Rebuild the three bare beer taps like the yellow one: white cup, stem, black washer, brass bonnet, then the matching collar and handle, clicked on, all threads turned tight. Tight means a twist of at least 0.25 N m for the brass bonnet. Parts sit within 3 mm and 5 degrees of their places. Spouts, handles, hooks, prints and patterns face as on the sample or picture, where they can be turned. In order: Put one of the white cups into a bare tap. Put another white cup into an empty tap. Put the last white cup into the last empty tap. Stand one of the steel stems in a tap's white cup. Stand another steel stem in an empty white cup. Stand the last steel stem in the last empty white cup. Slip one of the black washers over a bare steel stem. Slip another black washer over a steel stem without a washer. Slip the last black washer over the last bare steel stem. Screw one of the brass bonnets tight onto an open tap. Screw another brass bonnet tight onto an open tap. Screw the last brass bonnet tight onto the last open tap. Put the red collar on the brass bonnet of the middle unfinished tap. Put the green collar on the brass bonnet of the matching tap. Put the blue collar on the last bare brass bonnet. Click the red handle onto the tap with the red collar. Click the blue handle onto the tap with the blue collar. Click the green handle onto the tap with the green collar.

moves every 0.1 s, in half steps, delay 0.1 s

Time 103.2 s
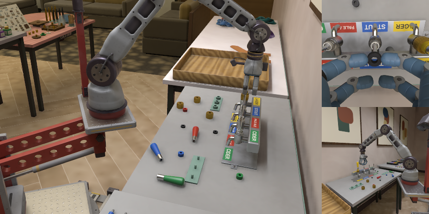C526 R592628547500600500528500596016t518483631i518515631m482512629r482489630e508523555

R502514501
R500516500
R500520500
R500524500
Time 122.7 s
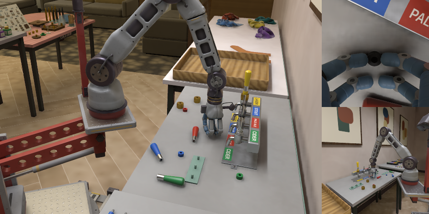C526 R556672541500600500515500401016t518483630i518515630m482511629r482489629e511526550

R488456495
R485438483500488500500
R489422468500466500500
R495422460500446500500
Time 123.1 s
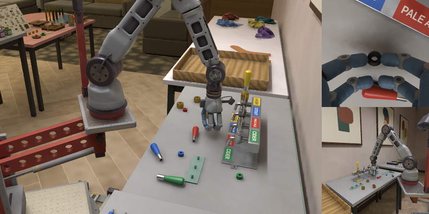C526 R554662539500600500522500402016t518483630i518515630m482511629r482489629e501519549

R500438461500430500500
R505452464500424500500
R507454465498422501500
R508456462498420501500
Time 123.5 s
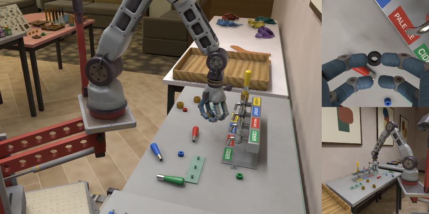C526 R555648530500600500568500426016t518483630i518515630m482511629r482489629e493514547

R508458462501420502500
R512460461501420502500
R514460461498420501500
R516462458498420501500
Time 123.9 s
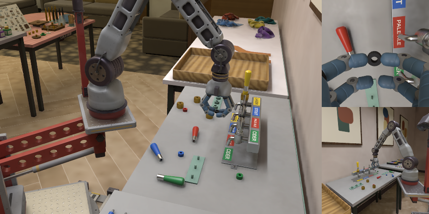C526 R557639522500600501598500478016t518483630i518515630m482511629r482489629e490513545

R518464458500422500500
R521468457500422500500
R524470458498420501500
R528474459498420501500
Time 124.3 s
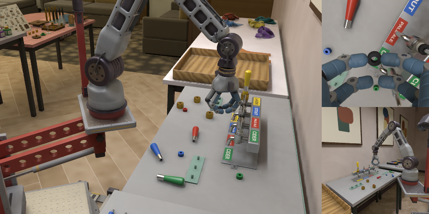C526 R561631513500600500593500537016t518483630i518515630m482511629r482489629e490514542

R530476459500420500500
R537482459500420500500
R545488459498422501500
R548500464498434501500
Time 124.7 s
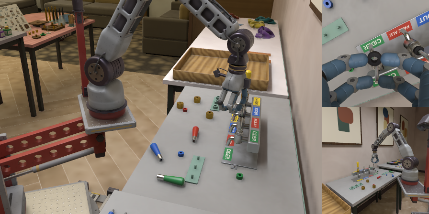C526 R569626504500600500555500583016t518483630i518515630m482511629r482489629e495518538

R548510472500456500500
R538512481499476498500
R518506491499490498500
hold
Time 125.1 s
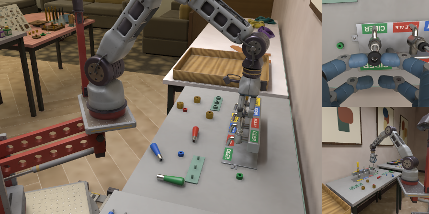C526 R578628498500600500529500596016t518483630i518515630m482511629r482489629e501522535

hold
R502504501
R504508501
R504514501
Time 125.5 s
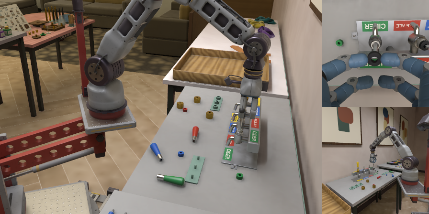C526 R578629498500600500528500596016t518483630i518515630m482511629r482489629e502523534

R500516500
R500520500
R500524500
R500530500
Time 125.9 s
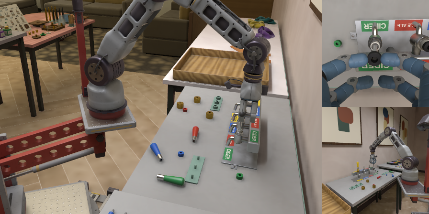C526 R578632498500600500528500596016t518483630i518515630m482511629r482489629e503524534

R500532500
R500536500
R500538500
R500528500
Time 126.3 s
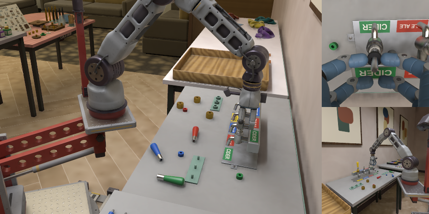C526 R578640498500600500528500596016t518483630i518515630m482511629r482489629e506526533

R500516500
hold
hold
hold
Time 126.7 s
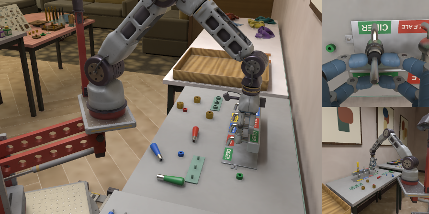C526 R578643498500600500528500596016t518483630i518515630m482511629r482489629e507527532

Rt500501500i500498499
Rt500500501i500499500
Rt500499500i500501500m500501500r500499500
hold
Rt500499499i500502500m500502500r500498500
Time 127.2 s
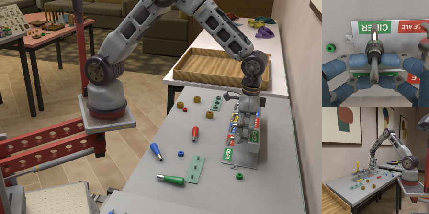C526 R578643498500600500528500596017t518482631i518515631m482511629r482489629e507527532

Rt500498500i500502500m500502500r500498500
Rt500495500i500505500m500506500r500494500
Rt500492501i500508500m500511501r500489501
Rt500491500i500510500m500514501r500486501
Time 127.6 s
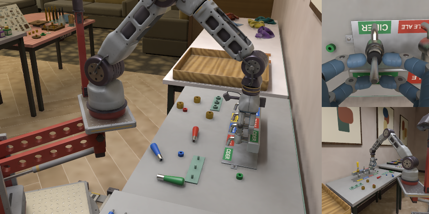C526 R578643498500600500528500596024t518479631i518519631m482515629r482485629e507527532

Rt500494500
hold
hold
hold
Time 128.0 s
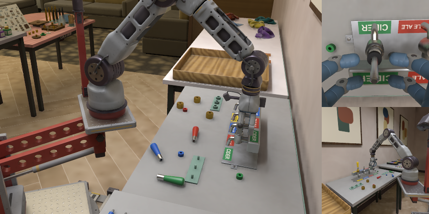C526 R578643498500600500528500596040t518471631i518528631m482528630r482473630e507527532

Rt500501500
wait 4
R500494500
R500482500
R500468500
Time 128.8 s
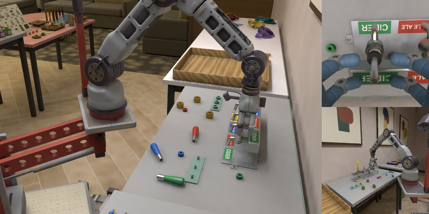C526 R578642498500600500528500596040t518472631i518528631m482528630r482472630e506527532

R500454500
R500448500
R500452500
R500468500
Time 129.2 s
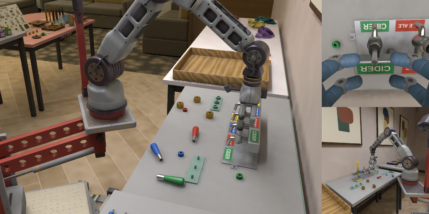C526 R578632498500600500528500596040t518472631i518528631m482528630r482472630e503523534

R500486500
hold
hold
Rt500498502i500502502m500502502r500498502
Rt500490509i500512510m500512510r500488510
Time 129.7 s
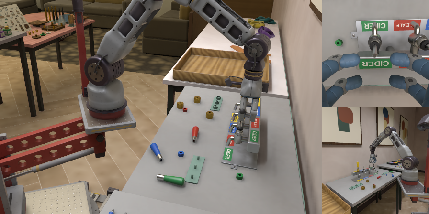C526 R578629498500600500528500596040t518472631i518528631m482528631r482472631e502523534

Rt500475516i500528516m500528517r500472517
Rt500465514i500535514m500535514r500465514
Rt500469507i500530507m500530507r500470507
Rt500479500i500521500m500521500r500479500
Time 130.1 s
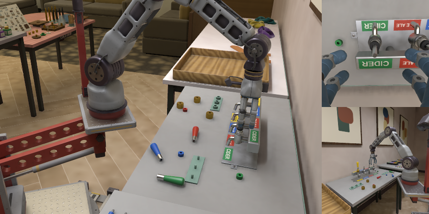C526 R578629498500600500528500596100t518443648i518559647m482559647r482442647e502523534

Rt500488498r500489499
Rt500494499i500505499
hold
hold
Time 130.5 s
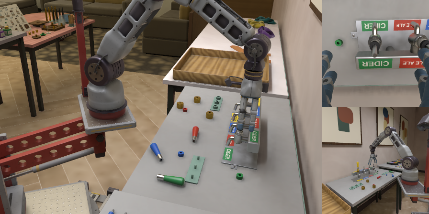C526 R578629498500600500528500596126t518426647i518574646m482574646r482426646e502523534

R498496501t500501500i500499500m500499500r500501500
R489482507t500507500i500495500m500495500r500505500
R480468518500498500500t500510500i500492500m500492500r500508500
R473466536500492500500t500512500i500490500m500490500r500510500
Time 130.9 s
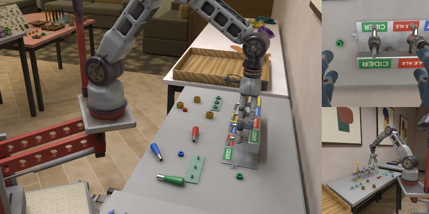C526 R577627499500600500528500596125t518430647i518571647m482571647r482429647e501522535

R467472555501484502500t500509500i500490500m500490500r500510500
R466484572501476502500t500507500i500489500m500489500r500511500
R466498582500470500500t500505500i500489500m500489500r500511500
R471514591500464500500t500505500i500489500m500489500r500512500
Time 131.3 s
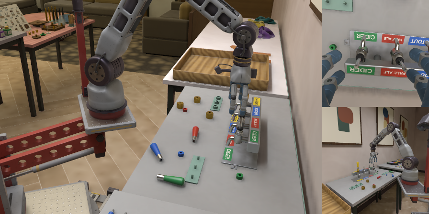C526 R569622515500600500511500599098t518443647i518556647m482556647r482444647e491514544

R476526594500458500500t500505500i500489500m500489500r500512500
R480536595500456500500t500506500i500488500m500488500r500512500
R482542592501458502500t500507500i500488500m500488500r500512500
R485548591501458502500t500508500i500488500m500488500r500512500
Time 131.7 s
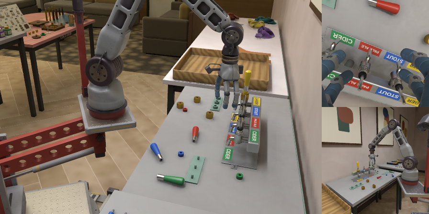C526 R564629535500600499479501598077t518450647i518543647m482543647r482458647e489512552

R489550588502456499500t500509500i500488500m500488500r500512500
R488554586502456499500t500509500i500488500m500488500r500512500
R490556586500458500500t500509500i500495500m500495500r500505500
R492558583500460500500t500509500i500495500m500495500r500505500
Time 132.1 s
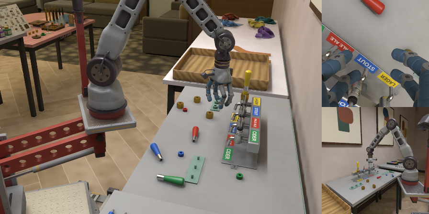C526 R561639552500600499452500588056t518459647i518531647m482531647r482469647e491512557

R490556579502462499500t500510500i500497500m500497500
R493554572502468499500t500501500i500498500m500499500r500501500
R495552566500474500500t500503499i500494499m500494499r500506499
R497544551500482500500t500502500i500499500m500499500r500501500
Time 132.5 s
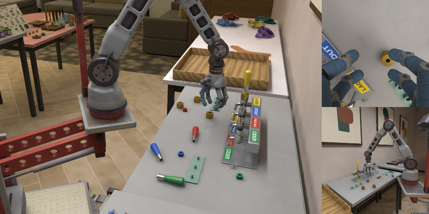C526 R560652569500600499431500572045t518467647i518528647m482528647r482472647e498516564

R497534536t500505500
R498520517502498499500t500501500i500501500m500501500r500499500
R499506504t500503499i500496499m500496499r500503499
Rt500502500i500501500m500501500r500499500
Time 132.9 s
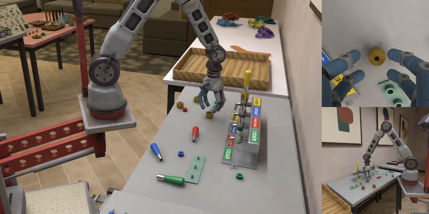C526 R559658575500600500426500568040t518470647i518526646m482526646r482474646e503519569

hold
R500502500i500500501m500500501r500500501
R499518502t500503500i500496500m500496500r500504500
R497534505t500505500i500495500
R499538504t500505500i500495500m500495500r500505500
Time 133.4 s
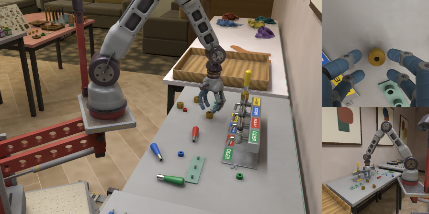C526 R559659575500600500426500568036t518473647i518525647m482525647r482475647e504520569

R501534502t500505500i500495500m500495500r500505500
R500522500t500505500i500495500m500495500
Rt500505500i500495500m500495500r500505500
Rt500505500i500495500m500495500r500505500
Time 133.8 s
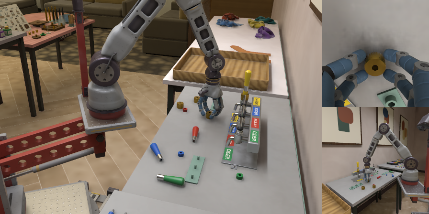C526 R559666576500600500426500568022t518480647i518519647m482519647r482481646e509523570

Rt500505500i500495500m500495500r500505500
Rt500505500i500495500m500495500r500505500
Rt500505500i500495500m500495500r500505500
Rt500501499i500498499m500498499r500502499
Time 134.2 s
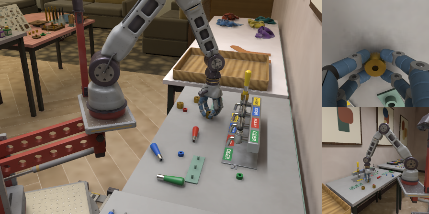C526 R559666576500600500426500568013t518485647i518515647m482515647r482485647e509523570

Rt500508496i500486494m500487494r500513494
Rt500516492i500475487m500476487r500525487
Rt500521489i500469482m500470483r500531482
R500498500i500472484m500474485r500528484
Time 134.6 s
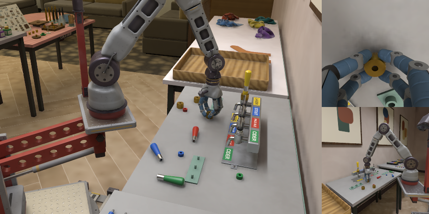C526 R559666576500600500426500568006t519489645i518511646m482510645r482488645e509523570

R500490500i500472484m500474486r500528485
R500480500r500528485
R502462493
R503446481
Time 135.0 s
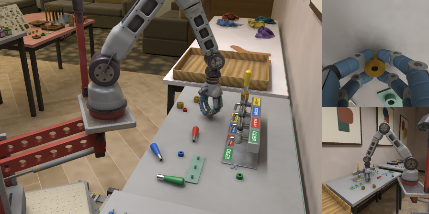C526 R559663576500600500426500568004t520491644i518510645m482508645r482489645e505521569

R502428454
R503418429
R507416411
R510424400
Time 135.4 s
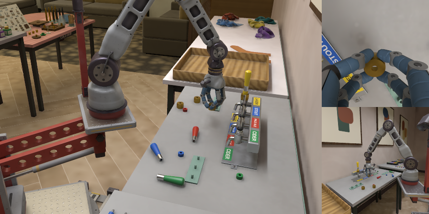C526 R560650566501600500426500568003t520491644i518510645m482508645r482489645e497515564

R512430393
R511434389
R513440387
R515444386498500501500
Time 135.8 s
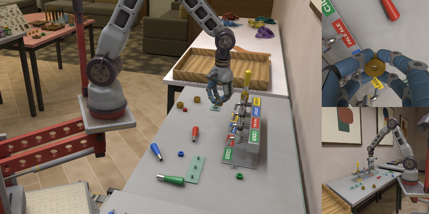C526 R562634544500600501426500568003t520491644i518510645m482508645r482489645e489512555

R518450385
R520456385
R525466385t497517491i501471483m501475485r501528484
R529476395498500501500i501471483m501475485r501528484
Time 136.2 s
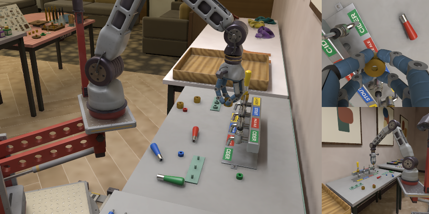C526 R567622515500600501426500568003t520491644i518510645m482508645r482489645e490514543

R532496421i501471483m501475485r501528484
R530510450i501471483m501475485r501528484
R518510476i501471483m501475485r501528484
Ri501471483m501475485r501528484
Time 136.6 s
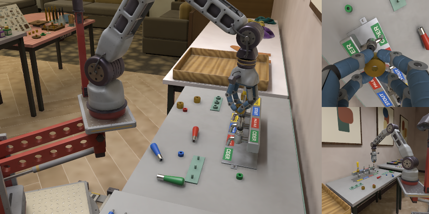C526 R573621500500600500426500568004t520491645i518510645m482508645r482489645e496518537

R500500500i502471483m502475485r502528484
Ri502471483m502475485r502528484
R501502502i502471483m502475485r502528484
R502516501i502471483m502475485r502528484
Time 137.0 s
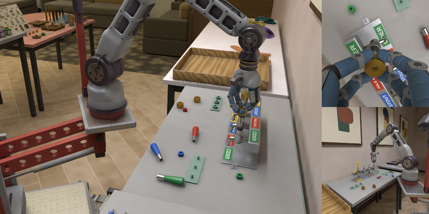C526 R573622500500600500426500568004t520491645i518510645m482508645r482489645e496518537

R502532501i502471483m502475485r502528484
R502536499i502471483m502475485r502528484
R500532500i502471483m502475485r502528484
R500524500i502471483m502475485r502528484
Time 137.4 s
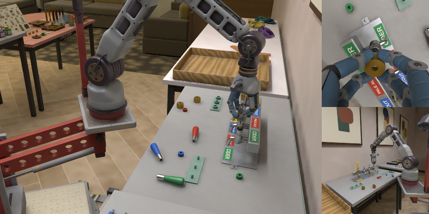C526 R574628500500600500426500568004t520491645i518510645m482508645r482489645e498520536

R500518500i502471483m502475485r502528484
R500520500i502471483m502475485r502528484
R500526500i502471483m502475485r502528484
R500532500i502471483m502475486r502528484
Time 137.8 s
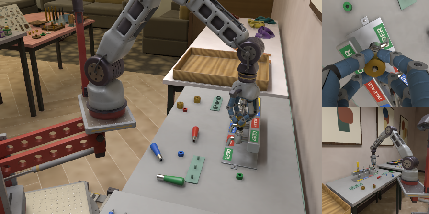C526 R574633500500600500426500568004t520491645i518510645m482508645r482489645e500521535

R500534500t497517492i502471483m502475486r502528484
R500526500i502471483m502475486r502528484
R500516500i502471483m502475485r502528484
Ri502471483m502475486r502528484
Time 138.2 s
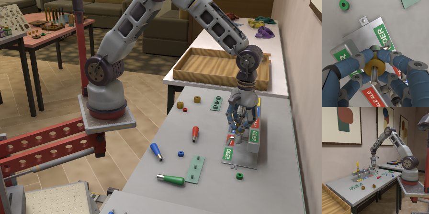C526 R574639500500600500426500568004t520491645i518510645m482509645r482490645e503524534

Rt497517491i502471483m502475485r502528484
Ri502471483m503475485r503528484
Ri503471483m503475485r503528484
R500502500500508500500t497516492i503472484m503476487r503526486
R502502499500546500500t497515492i503474485m503478488r503524487
R502502499500586500500t497513493i503476487m503480489r503523488
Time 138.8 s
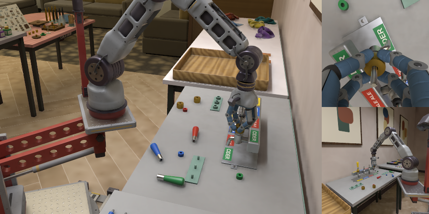C526 R574639500500600500428500569004t520491645i518510645m482509645r482490645e503524534

R501502498500606500500t497513494i503477488m503481490r503521489
R501502498500610500500t497512494i503478488m503482491r503521490
R499502498500610500500i503478488m503482491r503520490
R499502498500610500500t497511495i503478489m503483492r503519491
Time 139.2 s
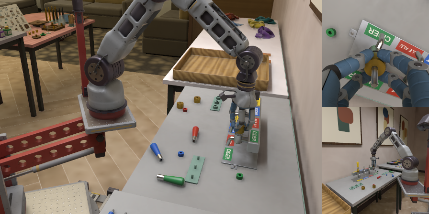C526 R574639500500600500491500600004t519490645i518510645m482509645r482490645e503524534

R499502498500610500500i503479489m503483492r503519491
R499502498500610500500i503479489m503483492r503519491
R499502498502610499500i503479489m503483492r503519491
R499502498502610499500i503479489m503484492r503518491
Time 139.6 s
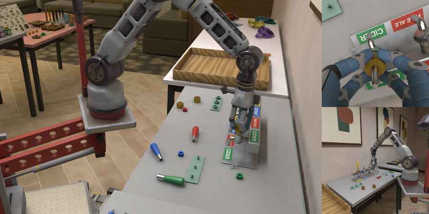C526 R574639500500600500567500574004t519490645i518510645m482509645r482490645e503524534

R500502500500610500500i503479489m503484492r503518491
R500502500500610500500i503479489m504484492r503518491
R500502500502610499500i503479490m504484492r504518491
R500502500502610499500i504479489m504484492r504518491
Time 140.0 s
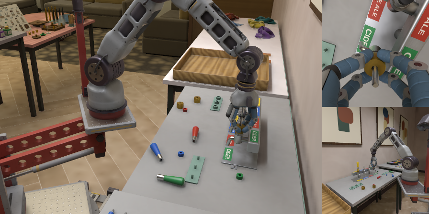C526 R574640499500600500600500490004t519490645i518510645m482509645r482490645e503524533

R500502500502610499500i504479489m504484492r504518491
R500502500500610500500i504479489m504484492r504518491
R500502500500610500500i504479489m504484492r504518491
R501502502501608498500i504479489m504484492r504518491
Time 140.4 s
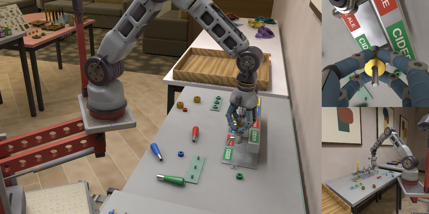C526 R574640499499600500560500420004t519490645i518510645m482509645r482490645e503524533

R501502502501608498500i504479489m504484492r504518491
R501502502500610500500i504479489m504484492r504518491
R502502501500610500500i504479489m504484492r504518491
R502502501499610498500i504479489m504484492r504518491
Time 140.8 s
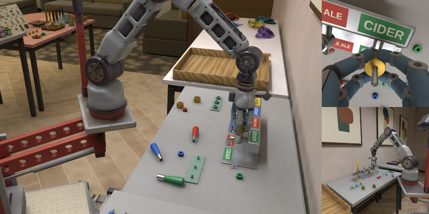C526 R574640499499600500482500402004t519490645i518511646m482509645r482490645e503524533

R502502499499608498500i504479489m504484492r504518491
R502502499501608498500i504479489m504484492r504518492
R502502499501610498500i504479489m504484492r504518491
R502502499500610500500i504479489m504484492r504518491
